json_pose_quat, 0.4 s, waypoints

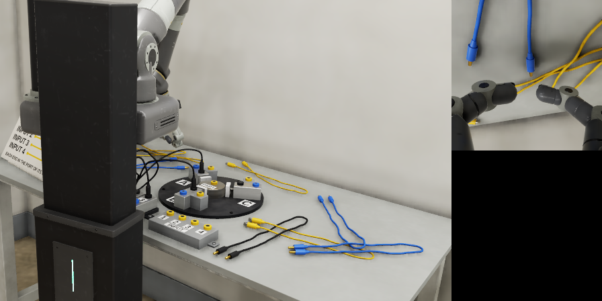R 621 187 71, 25 -13 -96, 53 85 2, 22, tips 0 -24 157, 30 125 157, 0 22 160, -30 125 157. Base. Camera -1023 -729 636, 88 38 -30, 41 -91 6
{"arm": {"position": [0.621, 0.187, 0.071], "rotation": [0.142, 0.275, 0.950, -0.030], "gripper": 0.022, "thumb": [0.000, -0.024, 0.157], "index": [0.030, 0.125, 0.157], "middle": [0.000, 0.022, 0.160], "ring": [-0.030, 0.125, 0.157]}, "base": [0.000, 0.000, 0.000]}

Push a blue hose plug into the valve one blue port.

{"arm": {"position": [0.624, 0.186, 0.058], "rotation": [0.156, 0.283, 0.946, -0.035], "gripper": 0.023, "index": [0.030, 0.124, 0.157]}}
